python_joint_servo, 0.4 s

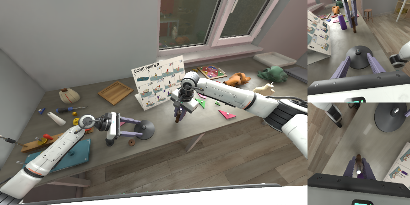R joints 64 36 -75 94 -111 90 -74, 476 -173 837, 1 0 -100, 77 64 0, 27. L joints 15 36 -32 99 -95 60 -63, 429 64 810, 13 -81 -58, -99 -16 0, 67. Torso joints 385. Base. Camera 147 -5 1351, 66 -4 -75, -6 -100 0
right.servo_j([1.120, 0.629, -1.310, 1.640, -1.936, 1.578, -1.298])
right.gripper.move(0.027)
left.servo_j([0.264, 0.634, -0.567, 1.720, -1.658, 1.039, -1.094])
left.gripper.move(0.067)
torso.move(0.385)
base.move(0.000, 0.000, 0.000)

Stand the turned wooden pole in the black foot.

right.servo_j([1.180, 0.608, -1.286, 1.673, -1.882, 1.653, -1.288])
right.gripper.move(0.000)
left.servo_j([0.263, 0.628, -0.576, 1.712, -1.673, 1.036, -1.089])
